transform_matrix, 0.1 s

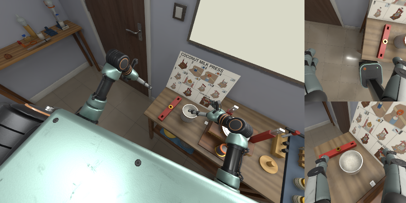R 537 -101 194, 57 56 -60, 71 -70 2, 126, tips 0 -75 146, 12 74 147, -12 74 147. L 501 300 263, 37 -7 -93, -12 -99 2, 126, tips 0 95 132, 12 -94 134, -12 -94 134. Base. Camera 115 29 798, 48 21 -85, 41 -91 0
right matrix: 0.413 0.710 0.570 0.537 0.435 -0.704 0.562 -0.101 0.800 0.016 -0.600 0.194; gripper: 0.126; thumb: 0.000 -0.075 0.146; index: 0.012 0.074 0.147; middle: -0.012 0.074 0.147
left matrix: 0.922 -0.123 0.367 0.501 -0.106 -0.992 -0.066 0.300 0.372 0.022 -0.928 0.263; gripper: 0.126; thumb: 0.000 0.095 0.132; index: 0.012 -0.094 0.134; middle: -0.012 -0.094 0.134
base: 0.000 0.000 0.000

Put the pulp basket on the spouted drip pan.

right matrix: 0.375 0.763 0.526 0.525 0.441 -0.646 0.623 -0.094 0.815 -0.001 -0.579 0.147
left matrix: 0.922 -0.123 0.367 0.501 -0.107 -0.992 -0.066 0.300 0.372 0.021 -0.928 0.263; thumb: 0.000 0.096 0.132; index: 0.012 -0.094 0.133; middle: -0.012 -0.094 0.133
